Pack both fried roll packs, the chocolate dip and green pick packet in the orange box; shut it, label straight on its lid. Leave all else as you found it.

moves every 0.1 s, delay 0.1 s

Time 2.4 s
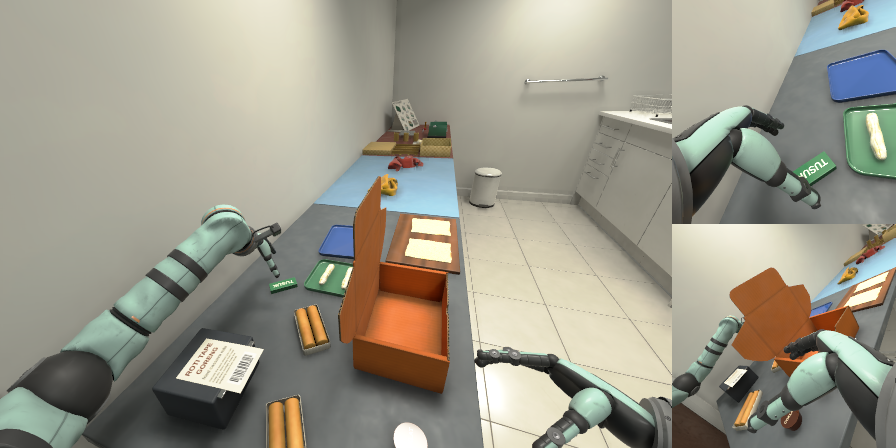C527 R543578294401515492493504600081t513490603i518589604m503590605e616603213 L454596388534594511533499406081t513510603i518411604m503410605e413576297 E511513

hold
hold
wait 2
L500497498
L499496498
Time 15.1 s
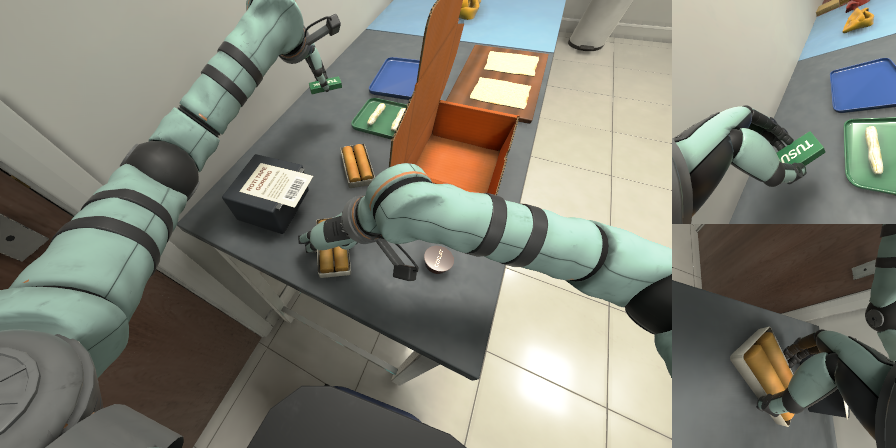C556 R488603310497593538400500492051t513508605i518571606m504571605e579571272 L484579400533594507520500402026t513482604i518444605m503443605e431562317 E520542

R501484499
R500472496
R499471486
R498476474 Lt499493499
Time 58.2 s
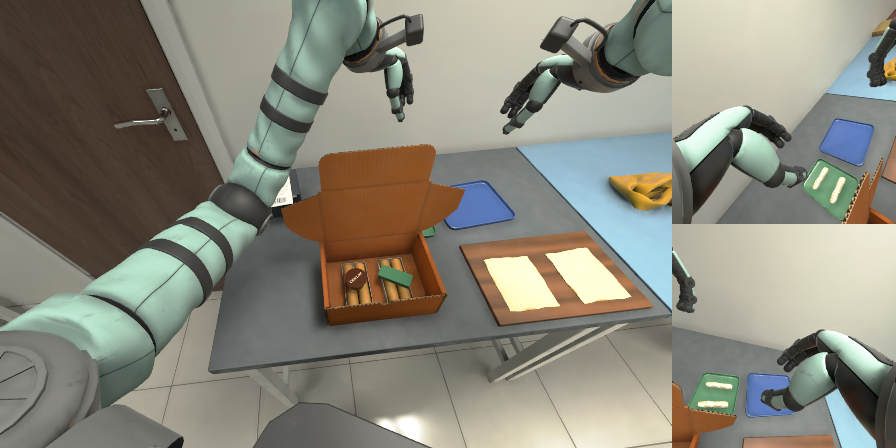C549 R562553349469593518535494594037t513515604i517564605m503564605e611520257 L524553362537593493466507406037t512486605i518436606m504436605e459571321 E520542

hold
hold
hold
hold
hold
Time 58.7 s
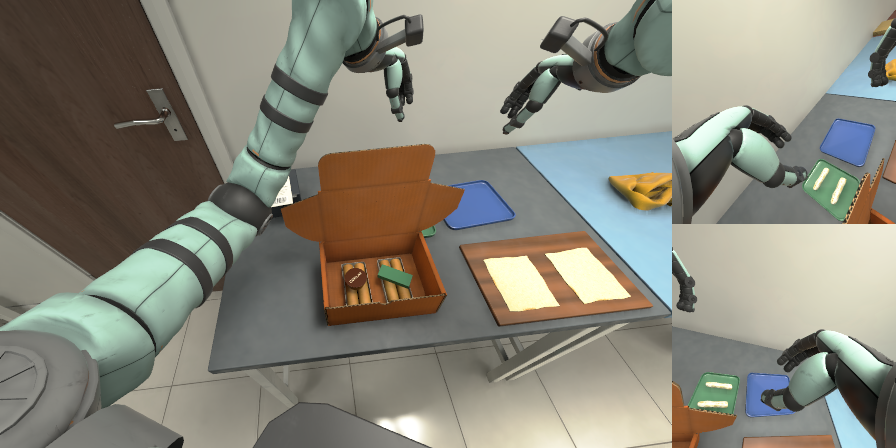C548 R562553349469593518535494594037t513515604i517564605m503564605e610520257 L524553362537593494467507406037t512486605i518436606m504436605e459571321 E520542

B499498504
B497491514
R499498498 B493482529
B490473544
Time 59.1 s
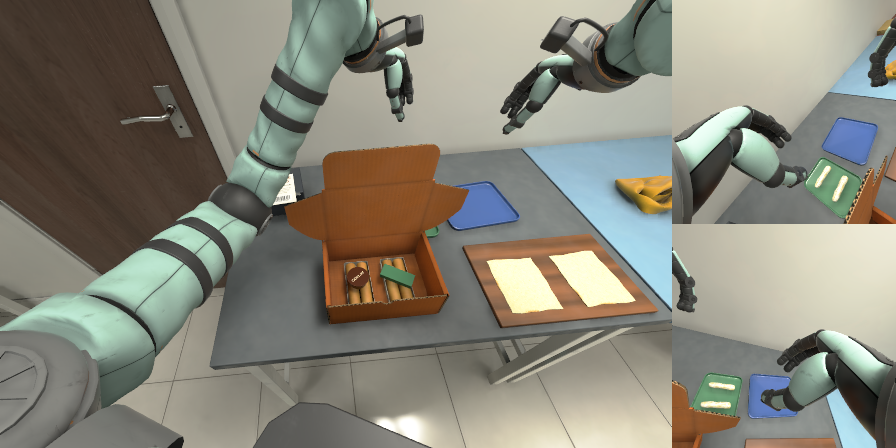C549 R563553349469593517535494594037t513515604i517564605m503564605e611520255 L524553362537593494467507406037t512486605i518436606m504436605e460571322 E520542

B488466556
B486461564
B485458568
B485457569
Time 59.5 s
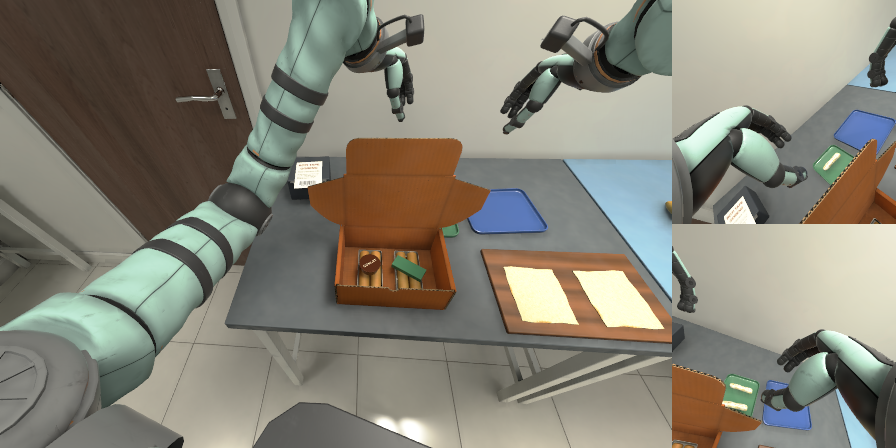C548 R562552349469593518535494594037t513515604i517564605m503564605e610520256 L524553362537593494466507406037t512486605i518436606m504436605e460571324 E520542

B485459566
B487464559
B489471548
R498499501 B492479535
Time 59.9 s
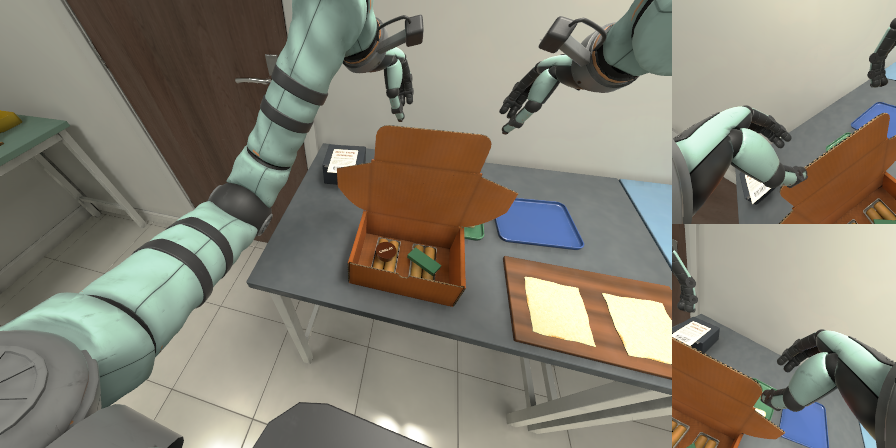C548 R562553349468593518535494594037t513515604i517564605m503564605e609520257 L524553363536593494466507406037t512486605i518436606m504436605e459571324 E520542

B495488520
hold
hold
hold
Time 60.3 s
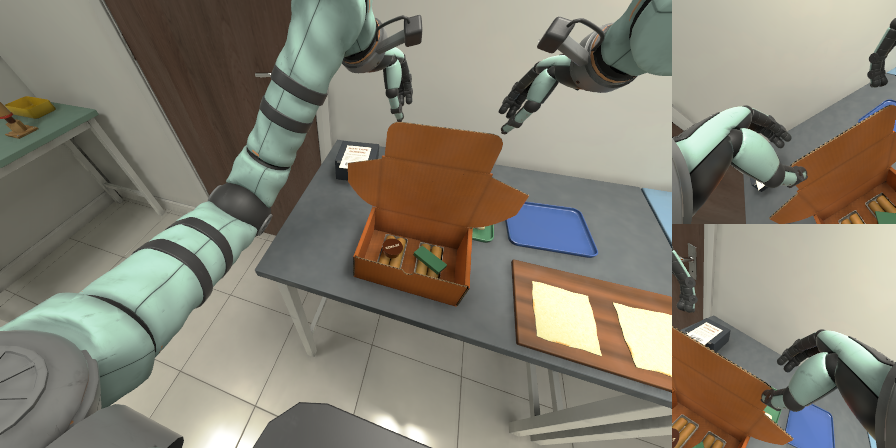C548 R562553349469593518535494594037t513515604i517564605m503564605e609520258 L524553363537593494467507406037t512486605i518436606m504436605e458571322 E520542

hold
hold
hold
hold
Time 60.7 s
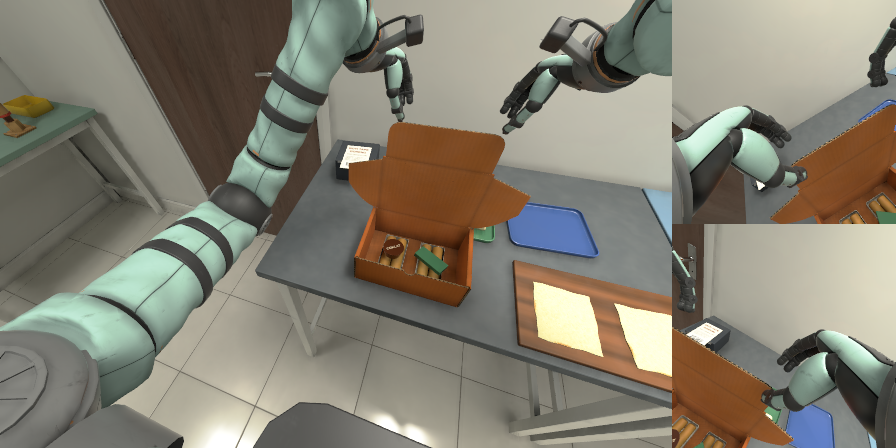C548 R562553349469593518535494594037t513515604i517564605m503564605e610520257 L524553362537593494466507406037t512486605i518436606m504436605e458571321 E520542

hold
hold
R493510502t500505500i500495500m500495500 L501511499t500494500i500506500m500505500
R487521504501499500500 L505522498
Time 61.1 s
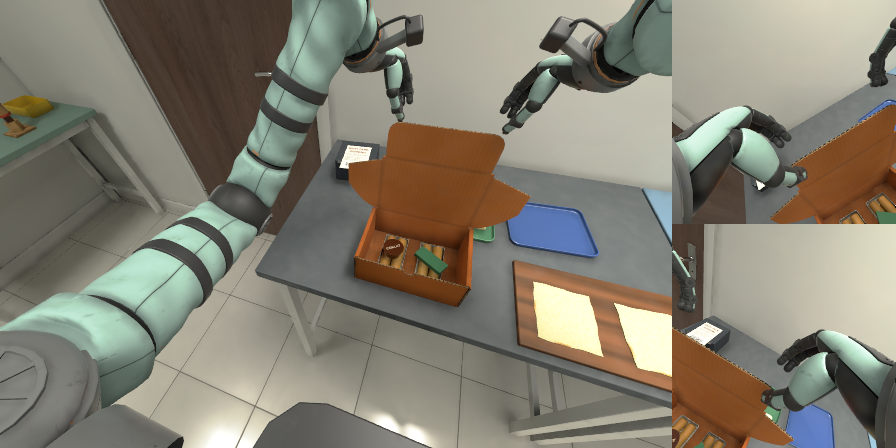C548 R562553349469593518535494594037t513515604i517564605m503564605e610520257 L524554362537593494467507406037t512486605i518437606m504436605e459571321 E520542

R486525505t500505500i500495500m500495500 L507525498i500506500
R489524504t500504500i500495500m500495500 L507522498t500495500i500506500m500505500
R494514501t500504500i500495500m500495500 L504513498t500496500i500506500
Rt500504500i500495500m500495500 L501503498t500495500i500507500m500505500
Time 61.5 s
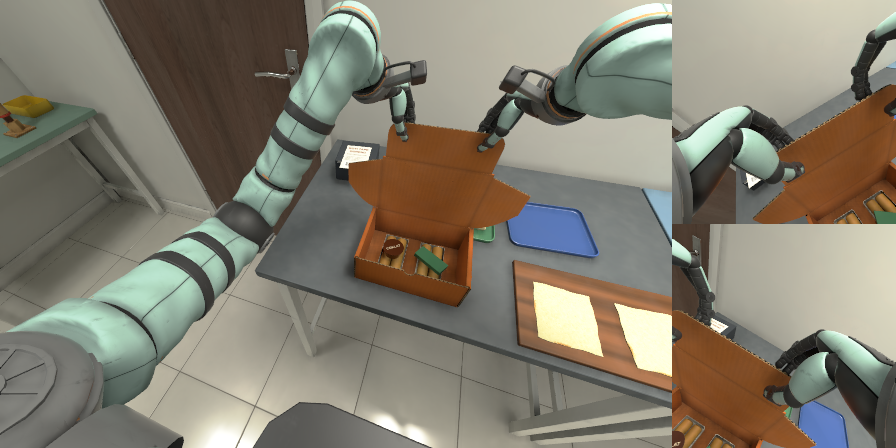C549 R557564351468593518534493594024t513521604i517557605m503557605e609525261 L527564362537593494467507406023t513479605i518445606m504443605e458578318 E520542

Rt500504500i500495500m500495500 Lt500495500i500507500m500505500
Rt500504500i500495500m500495500 Lt500495500i500507500m500505500
Rt500504500i500495500m500495500 Lt500495500i500507499m500505500
Rt500505500i500495500m500495500 Lt500495500i500507499m500505500
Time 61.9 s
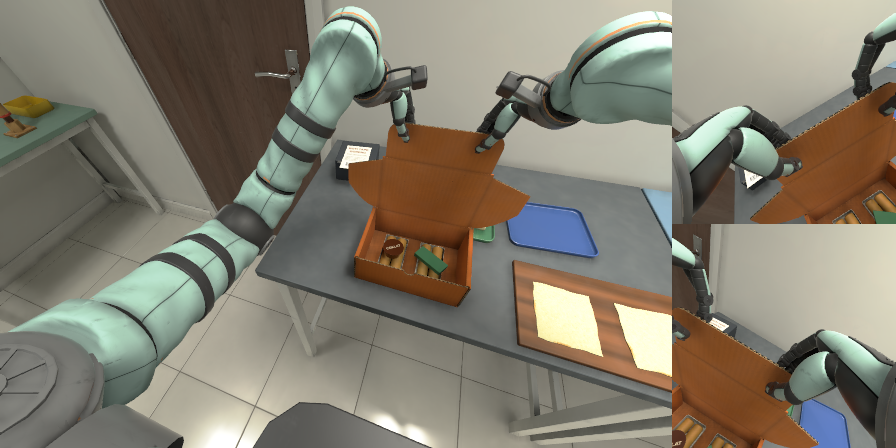C548 R557564351468593518534493594013t513526605i517551605m503551605e609525262 L528565362537593494466507406010t513474605i518453606m504449605e458579318 E520542

Rt500505500i500495500m500495500 Lt500495500m500505500
Rt500505500i500494500m500494500 Lt500495500m500505500
Rt500505500i500494500m500494500 Lt500499500i499500500m500505500
Rt500502499i500498499m500499499 Lt500496499i499503499m500500499
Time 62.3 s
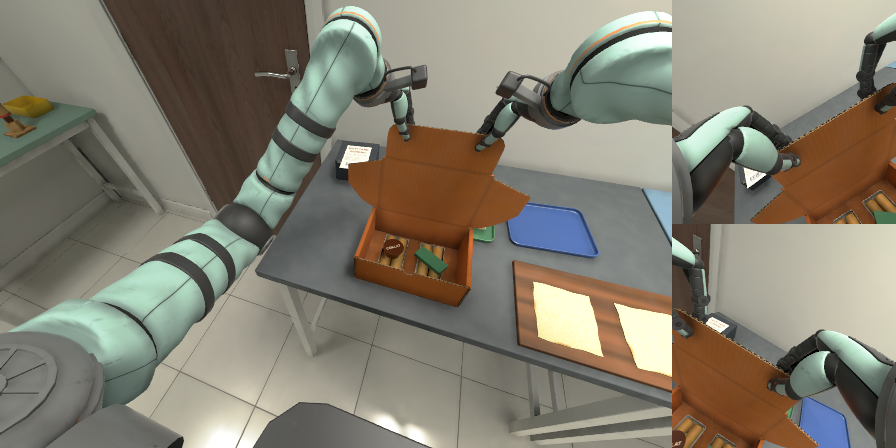C548 R557564351468593518534493594002t513530605i517545606m503545606e609525262 L528565362537593494467507406001t513469605i518456606m504455605e458579318 E520542

Rt500507497i500496497m500499498 Lt501489496i499508497m500501498
R499499499501500499500t501514494i499492496m501497497 L499499498501500500500t502482493i499513495m500503498
R498499494506500497500t502518492i499489495m501495497 L498499494507500498500t502481492i499514494m500504498
R496499489512500496500t502517493 L496499489512500496500i498515493m500505498
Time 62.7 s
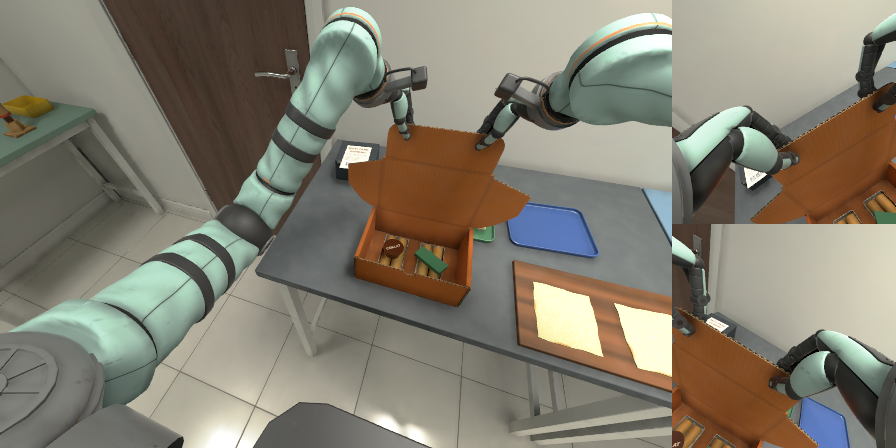C549 R557565351470593520534491594000t513533604i517544605m504544605e609525262 L527565362537593496467509406000t513467604i518457606m504456604e458579318 E520542

R495500487514500495500m500494498 L495500486514500495500
R496501487515500495500 L495502486515500495500
R495503487515500495500 L496503488515500495500
R495505488514500495500m500495497 L496504488514500495500
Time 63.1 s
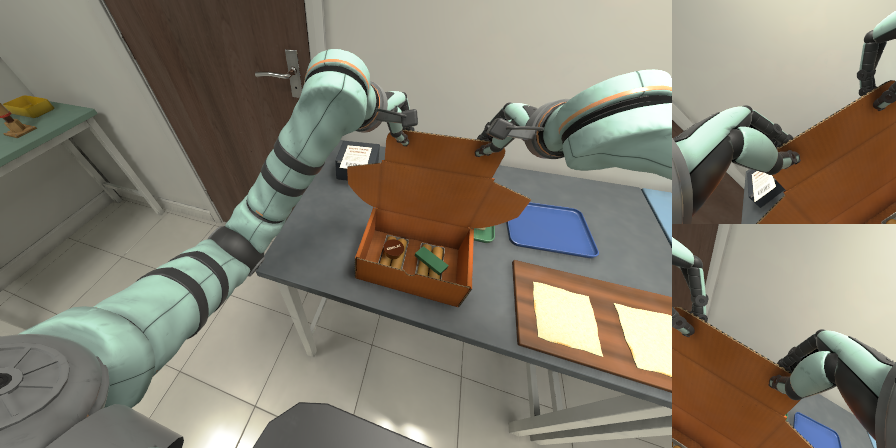C548 R556565347476589540532468589000t513533604i517544605m504543605e613528258 L526565357544589516469532411000t514467604i521457606m504457604e453588315 E520542

R496507489514500495500 L496506489514500495500
R496508490514500495500 L497508490514501495500
R496510492514500495500e504521500 L497510491514501495500
R497512493514500494500e502521501 L498511493514500495500
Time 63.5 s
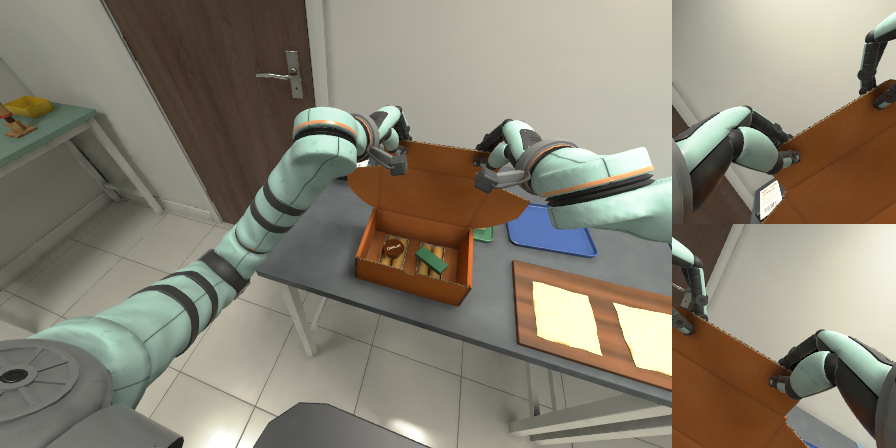C548 R554567343483579559529447580000t513534603i517544605m504544605e616535257 L525567354550579534472553420000t515467604i521457606m504457604e446597310 E520542

R497513494514500494500 L499513494514500495500
R497514495514500495500t501514494 L499514494515500495500t499484493i495517492
R498514495514500495500 L498514494515500495500
R498513495514500495500 L498513495514500495500
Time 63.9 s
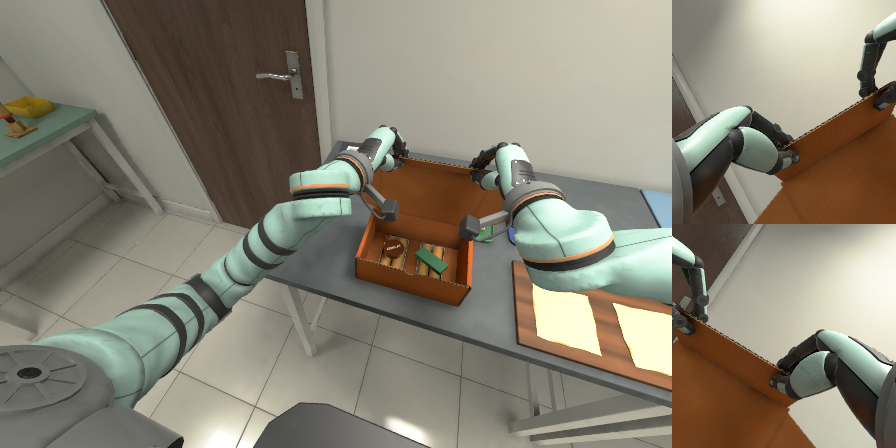C548 R553571340489565575524428566000t513533603i517544605m504544605e617545257 L524571351556565551477572434000t514467604i519457606m504456604e438605302 E520542

R497513495514500495500e498524501 L497513495514500495500
R497513495514500494500e498522501 L497513496515500495500t501483493i499515493
R498513496514500494500e496523501 L497513497515500494500
R499513498515500495500e495523501 L498514498514500494500
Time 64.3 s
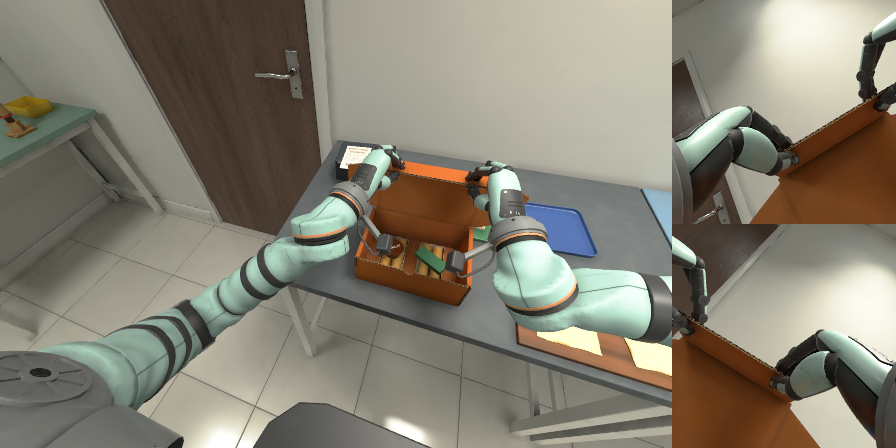C548 R552575338493548587517414548000t513533604i517543605m504544605e616555257 L523575349560548564483586452000t513468604i518458605m504456604e432611293 E520542

R499514499515501495500e494522502 L499514499514500495500
R499513499513501495500 L499513499514500496500
R499509500508500497500 L499509500509500498500
L500505500
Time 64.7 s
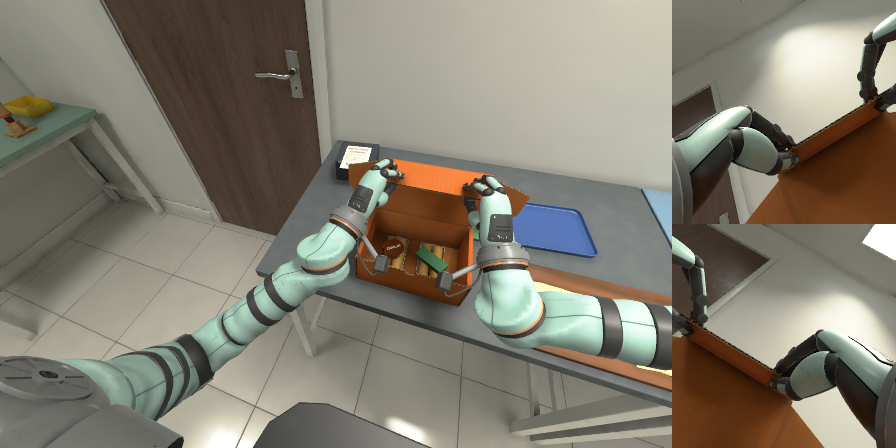C548 R552579337496529596511405529000t512532604i517542604m504545605e614564257 L523579348563529572490595471000t513468604i520458605m504456604e432618280 E520542

hold
Rt503517493i500492496
R500500501498500500500t502513495i500494497m500495498 L500500501498500500500t501486495i497511495
R500496502493500502500t501505498i500498499m500498499 L500496502493500502500t500495499i499504499m500502500
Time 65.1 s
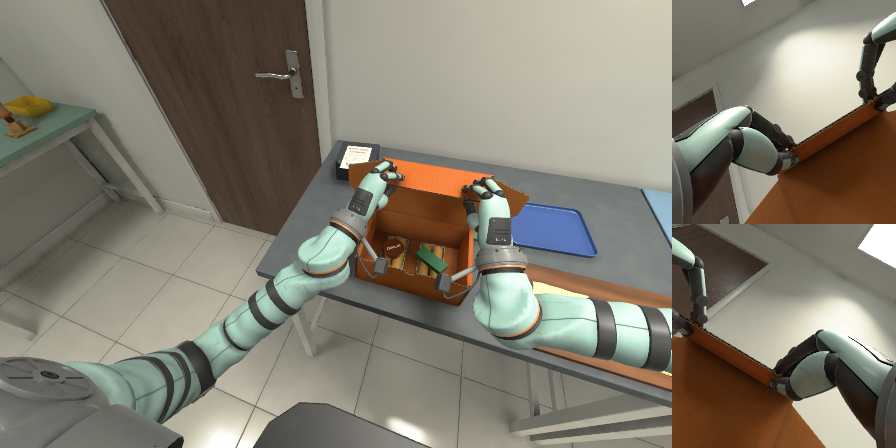C548 R552580337496528596511405528000t512532604i518542604m503545605e614566257 L523580348563528572490595472000t513468604i520458605m504455604e433620278 E520542

R500491502488500504500t500499500i499500500m500501500 L500491503488500504500t500501500i500499500m500499500
R501489503485500505500t500499500i500501500 L500489503485500505500i499498500m500498500
R501487503485500505500t500498500i500502500m500502500 L501488503484500506500t500501500i500496501m500497500
R501486503485500505500t500498500i500503500m500503500e503476501 L501487503484500506500t500501499i500496500m500497500
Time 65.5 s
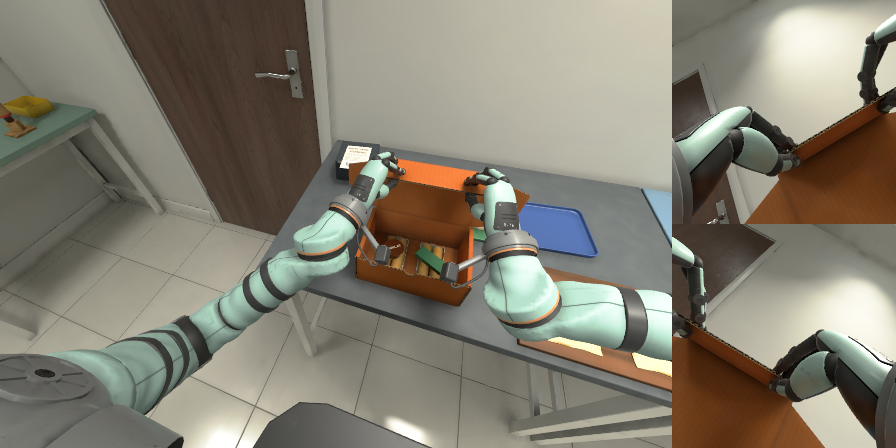C548 R552577338494544590516412544003t512530604i518544604m503546605e616561256 L523576349561544566485588455002t513471605i520458606m504454604e431615287 E520542

R502486501485500505500t500495500i499508500m500507500e503474500 L499487503485501506500t500505499i501491499m500494500
R512487495489500504500t501489500i500513500m500512500e510476489 L487488504489501505500t500510500i500486498m500489501
R521488488492500502500t501485501i500517501m500516501e516476478 L473489506493501503500t500515500i499476496m500484500
R522485483492500500500t500482500i500519501m500518500e514475475 L466490507496504504500t500517500i497470494m500482500
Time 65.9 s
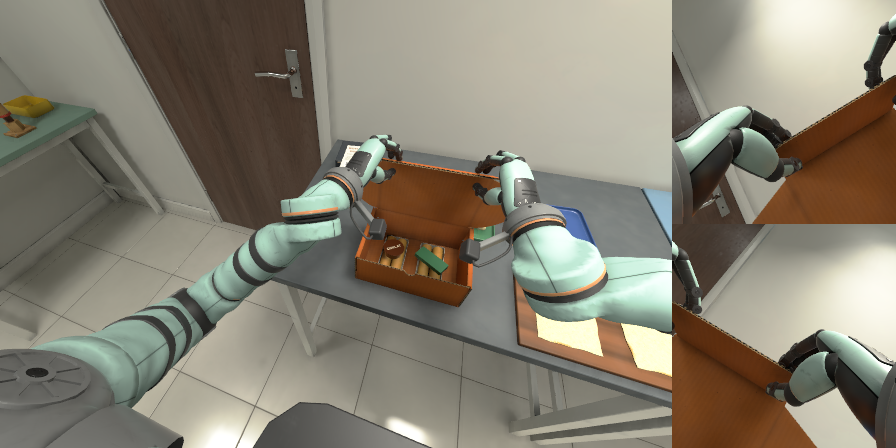C549 R556572337490560580521423560020t512522604i517554604m503555605e618550254 L519572350558560555478577440018t513477604i520447605m504445605e431608296 E520542

R513481483490500498500t500488500i500514501m500513500e508470481 L467491507497508507500t500513500i498483500m500486500
R488476492484499495500e494461504 L478494507496515511500i499495502
R465472502477497492500e478455526 L489497508496521515500i500503503
R456471508474494491500e468450531 L494499509497522517500i500504502e467436523
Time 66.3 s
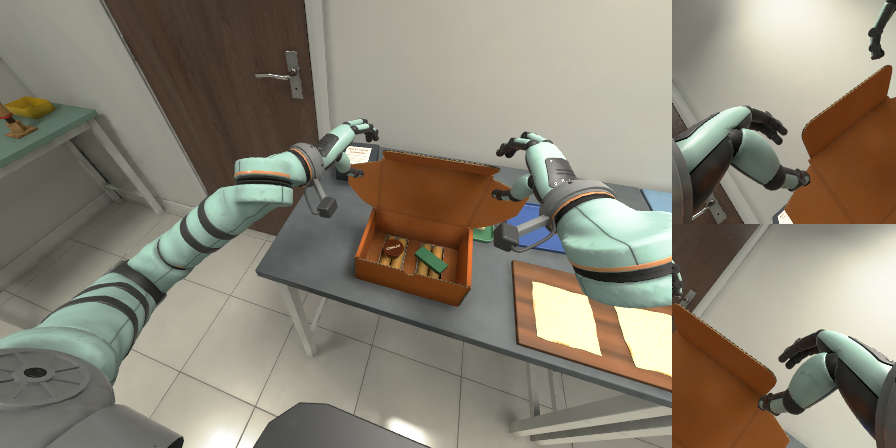C548 R556564333493575566517436575050t512508604i517570606m503570605e621537249 L508570354557570542458569441052t513492604i518426604m504429605e412594303 E520542

R457470509474492491500 L496499508498522517500e479439519
R464471509476489491500 L497498506499522517500e489443516
R472473510479485492500 L497496505501522518500e499454514
R483479512483480493500 L498495504502522518500e510469514
